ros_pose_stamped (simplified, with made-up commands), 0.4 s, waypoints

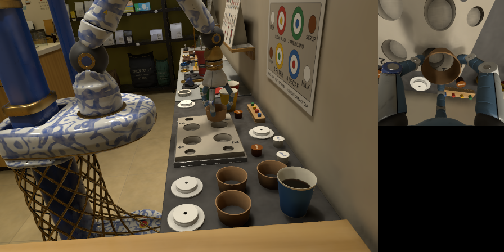R 448 85 92, 0 0 -100, 33 94 0, 72, tips 0 -44 146, 38 22 146, -38 22 146. Base. Camera 369 -808 453, -3 90 -43, 100 -1 -9
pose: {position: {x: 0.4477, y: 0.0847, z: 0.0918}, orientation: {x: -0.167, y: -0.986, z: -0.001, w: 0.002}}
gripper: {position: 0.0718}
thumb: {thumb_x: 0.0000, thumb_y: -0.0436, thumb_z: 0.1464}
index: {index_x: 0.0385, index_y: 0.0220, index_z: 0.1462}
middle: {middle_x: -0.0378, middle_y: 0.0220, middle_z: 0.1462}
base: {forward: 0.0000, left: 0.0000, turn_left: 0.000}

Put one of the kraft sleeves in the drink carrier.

pose: {position: {x: 0.4528, y: 0.0610, z: 0.0829}, orientation: {x: -0.183, y: -0.983, z: 0.004, w: 0.000}}
gripper: {position: 0.0568}
thumb: {thumb_x: 0.0000, thumb_y: -0.0333, thumb_z: 0.1448}
index: {index_x: 0.0243, index_y: 0.0145, index_z: 0.1436}
middle: {middle_x: -0.0247, middle_y: 0.0144, middle_z: 0.1436}
base: {forward: 0.0001, left: 0.0001, turn_left: 0.000}
